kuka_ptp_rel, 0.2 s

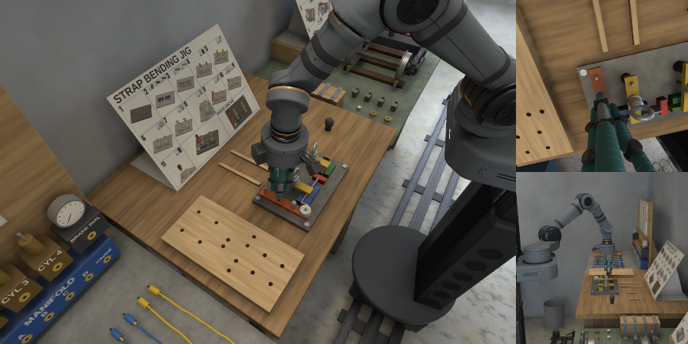R joints -63 41 45 101 -10 38 -6, 497 285 72, 2 1 -100, 31 -95 0, 18. Torso joints 865. Base. Camera 355 756 741, 25 -58 -77, -93 -37 -2

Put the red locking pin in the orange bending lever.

PTP_REL {A1 -0.02, A2 0.00, A3 0.40, A4 -0.06, A5 0.09, A6 -0.39, A7 0.14}
GRIP(9.8)
